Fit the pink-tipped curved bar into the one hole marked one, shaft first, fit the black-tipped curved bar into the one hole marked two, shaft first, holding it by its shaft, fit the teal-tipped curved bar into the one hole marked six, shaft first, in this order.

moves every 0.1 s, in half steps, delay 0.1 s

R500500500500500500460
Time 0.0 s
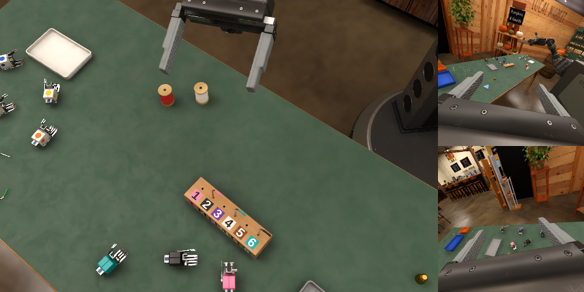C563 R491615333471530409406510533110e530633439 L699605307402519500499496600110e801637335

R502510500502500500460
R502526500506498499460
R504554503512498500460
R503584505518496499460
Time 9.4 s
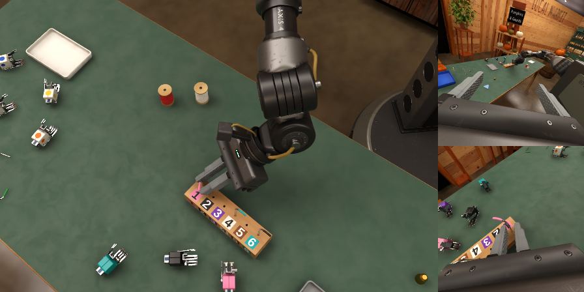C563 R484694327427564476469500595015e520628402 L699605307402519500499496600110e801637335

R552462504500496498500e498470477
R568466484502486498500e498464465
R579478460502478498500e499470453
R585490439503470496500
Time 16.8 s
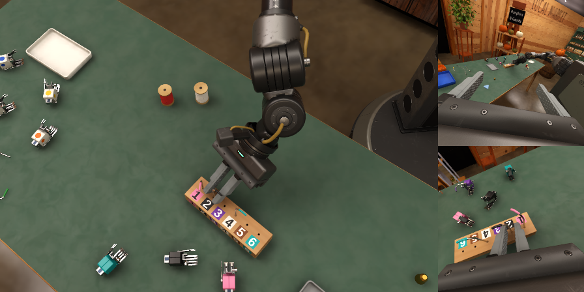C563 R489695322441567455438500579016e521628415 L699605307402519500499496600110e801637335

R500498500
hold
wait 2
R509490506
R522478514
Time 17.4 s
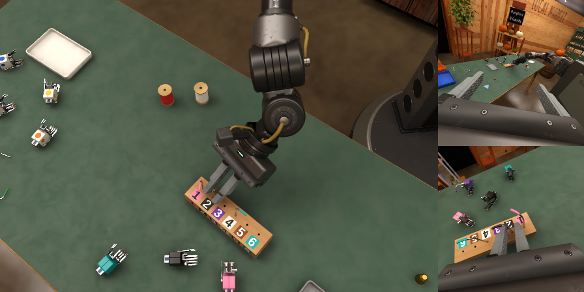C563 R489695322441567455438500579016e521628415 L699605307402519500499496600110e801637335

R539464520
R552458514
R568466486500498500500
R571484458
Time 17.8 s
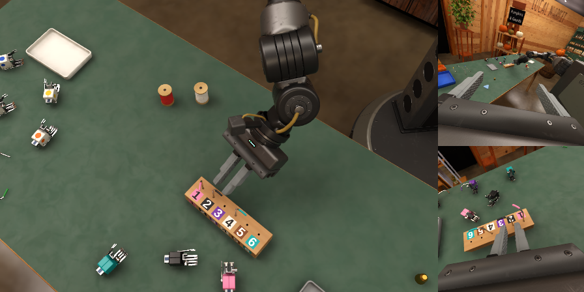C563 R495689325441567454438500579016e522628418 L699605307402519500499496600110e801637335

R548504450
R520514461
R499514482
hold
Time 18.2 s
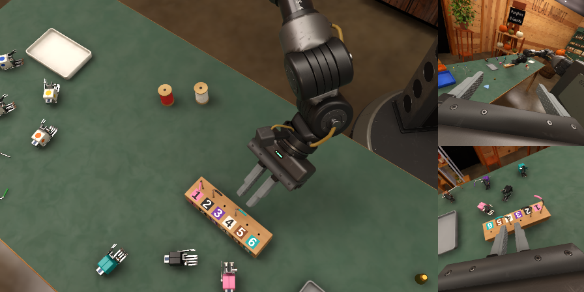C563 R505688317442567454438499578016e520624406 L699606306402519500499496600110e801637335

hold
hold
hold
hold
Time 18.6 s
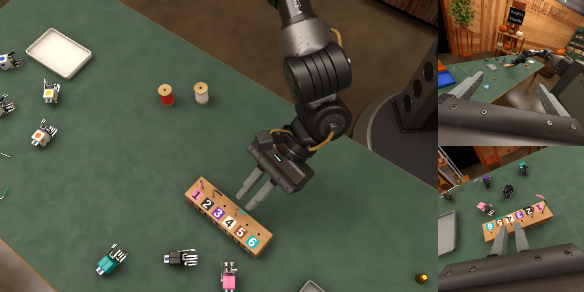C563 R504689317442567454438500578016e519624405 L699605307402519500499496600110e801637335

R494504497
R489512492
R484520487
R481524484
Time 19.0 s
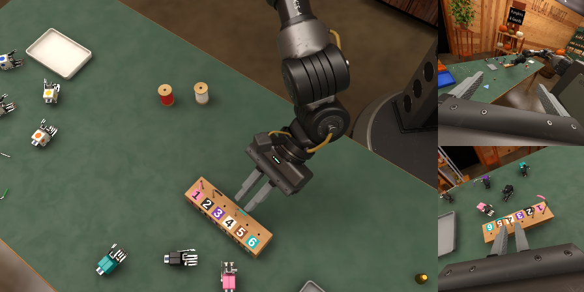C563 R503690316442567454438500578016e519624404 L699605307402519500499496600110e801637335

R481522484
R484516489
R491508494
hold
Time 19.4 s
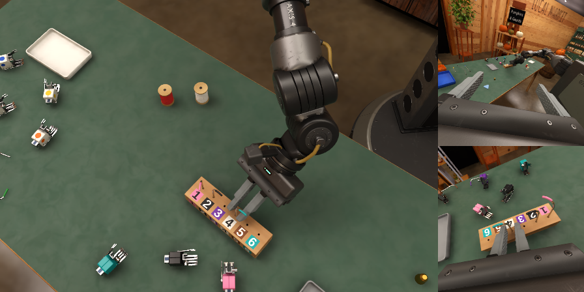C563 R500694313442567454438499578016e519623402 L699605307402519500499496600110e801637335

hold
hold
R500500500500500500484
hold
hold
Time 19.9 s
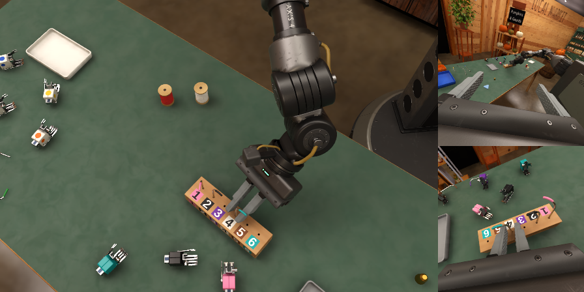C563 R499694313442567454438500578016e519623402 L699605307402519500499496600110e801637335

hold
hold
hold
R500488500e501510506
R500476500e500510508
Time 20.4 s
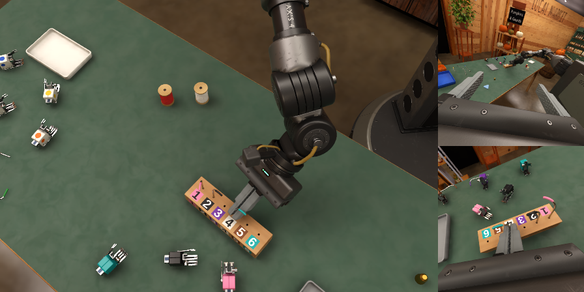C563 R499694313442567454438499578002e519623402 L699605307402519500499496600110e801637335

R500462500e500506508
R502458498
R514462488
R529472475
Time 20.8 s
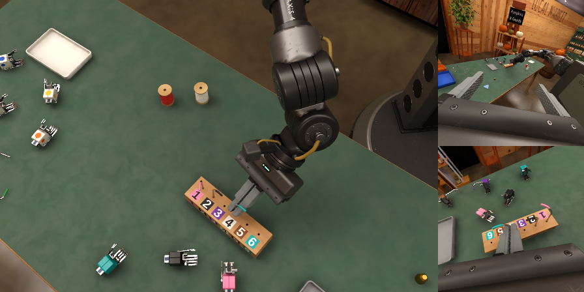C563 R499688313442567454438500578002e519624403 L699605307402519500499496600110e801637335

R544488459
R551500455500500500500
R542512463
R524516478
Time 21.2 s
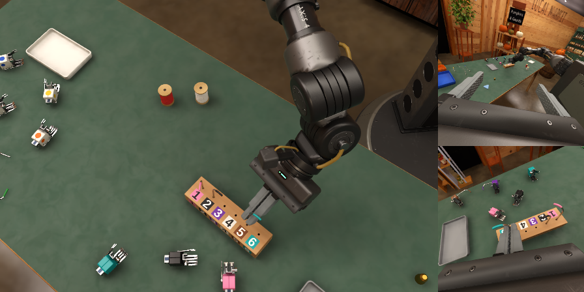C563 R507685306442567454438500578002e519621393 L699605307402519500499496600110e801637335

R510512492
hold
hold
hold
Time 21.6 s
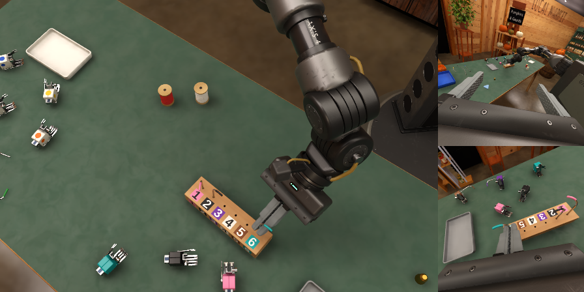C563 R510688303442567454438500578002e520620387 L699605307402519500499496600110e801637335

R500500500
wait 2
R500502500
hold
R500504500
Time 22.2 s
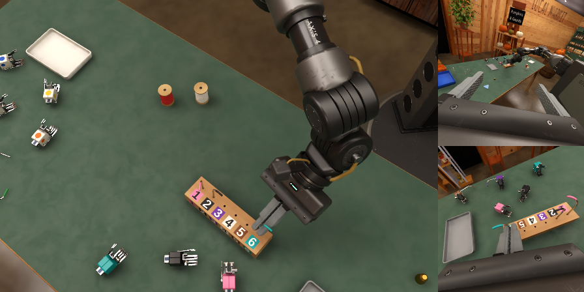C563 R510688303442567454438500578002e520620387 L699605307402519500499496600110e801637335

R500506500
R500508500
R500508500
hold
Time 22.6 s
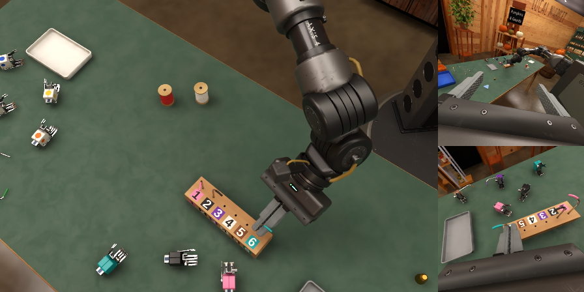C563 R510689303442567454438500578002e520620387 L699605307402519500499496600110e801637335

hold
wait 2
R502510502
R500520502
R500526500
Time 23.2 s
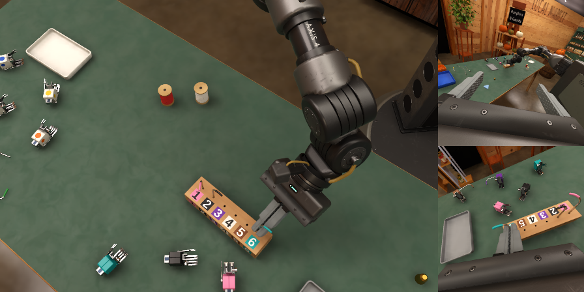C563 R510690303442567454438500578002e520620387 L699605307402519500499496600110e801637335

R500524500
R502516500
hold
hold
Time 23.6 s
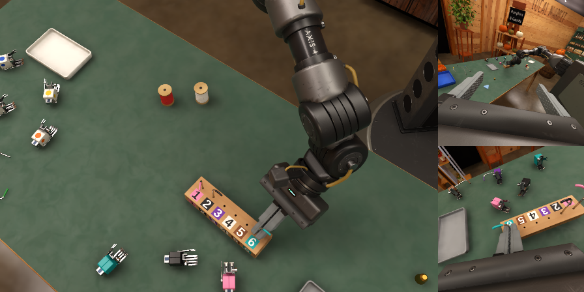C563 R510694303442567454438500578002e520621386 L699605307402519500499496600110e801637335

hold
R500502500500500500514
hold
hold
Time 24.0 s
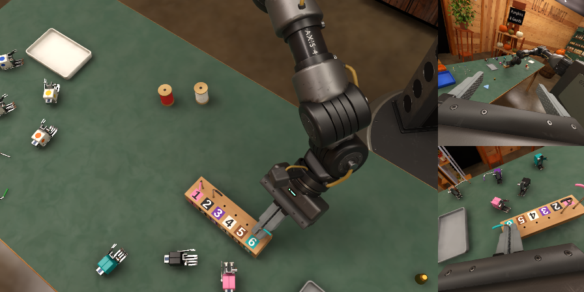C563 R510694303442567454438500578002e520621386 L699605307402519500499496600110e801637335

hold
hold
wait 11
Re498498498
hold
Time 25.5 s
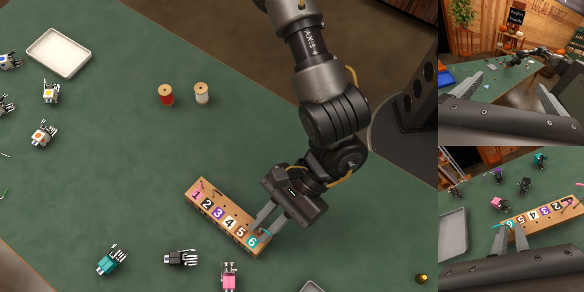C563 R510695303442567454438500578016e520621386 L699605307402519500499496600110e801637335

Re498498498
Re498500498
Re498500498
Re498500498
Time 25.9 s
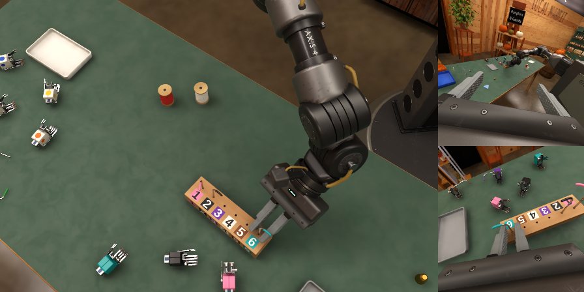C563 R510695303442567454438500578016e520620386 L699605307402519500499496600110e801637335

Re498498498
Re498498500
Re498500500
Re498500500
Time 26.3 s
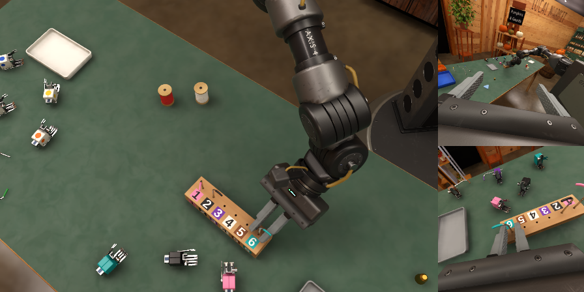C563 R510695303442567454438500578016e520620386 L699605307402519500499496600110e801637335

Re498500500
Re498498500
Re498500500
Re500500500
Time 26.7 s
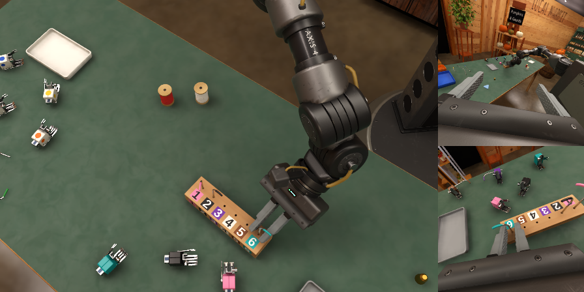C563 R510695303442567454438500578016e520620386 L699605307402519500499496600110e801637335

Re498500500
Re498500500
Re500500500
R505494505e498498500
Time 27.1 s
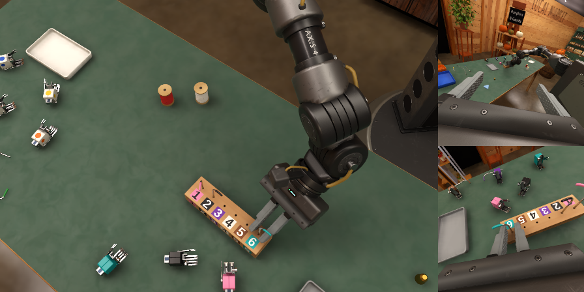C563 R510695303442567454438500578016e520620386 L699605307402519500499496600110e801637335

R514482511e500496502
R527466521e499492504
R537450529e498492500
R542434534e499492494
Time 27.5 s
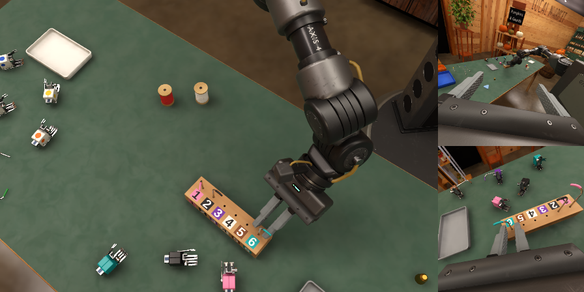C563 R512692305442567454438500578016e520619386 L699605306402519500499496600110e801637335

R542420534
R534420527
R525438519
R516464513
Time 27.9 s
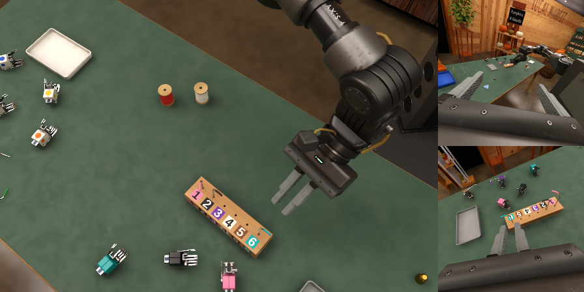C563 R520678311442567453437501578016e520615386 L699605306402519500499496600110e801636336

R509484506 Le495516485
R504496501502502500500e504470478 Le492522478
Re503474482 Le496520477
Re530362449 Le510504481
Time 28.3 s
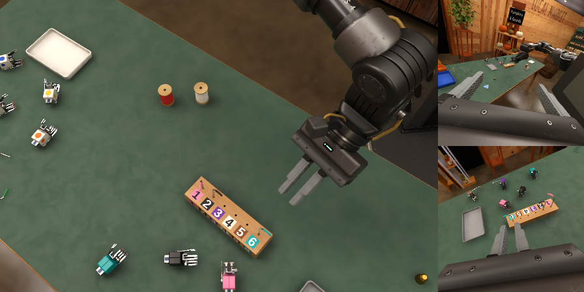C563 R522673313443567453437501578016e520608385 L699606307402519500499496600110e800637337

Re549336446 Le509504485
hold
hold
hold
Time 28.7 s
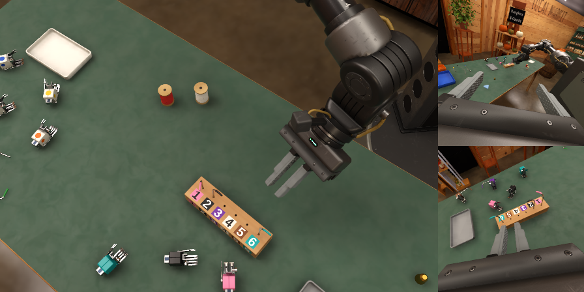C563 R516677319439567457442501582016e521602388 L699606307402519500499496600110e800638335

hold
hold
hold
hold
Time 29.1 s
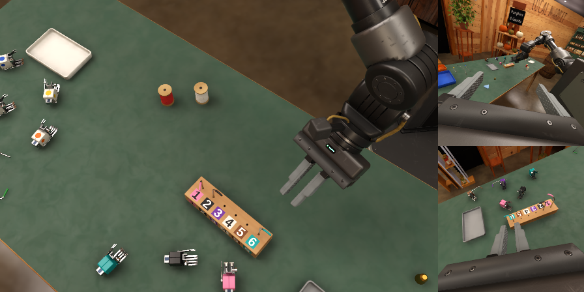C563 R523673313442567454437500578016e526588378 L700606306402519500499496600110e800637335

hold
hold
R502500502
hold
